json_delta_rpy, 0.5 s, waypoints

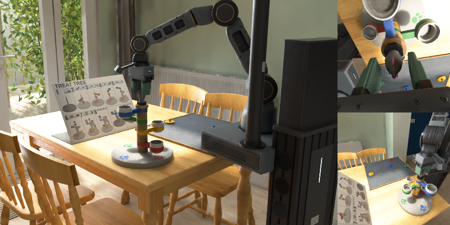R 381 342 285, 1 1 -100, 99 15 1, 46. Base. Camera -903 1136 592, 78 -57 -25, -59 -81 0

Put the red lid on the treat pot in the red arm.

{"arm": {"position": {"x": 3.2, "y": -49.9, "z": 35.7}, "rotation": {"roll": 0.2, "pitch": 0.1, "yaw": -1.7}}, "base": {"forward": 0.1, "left": 0.1, "turn_left": 0.0}}
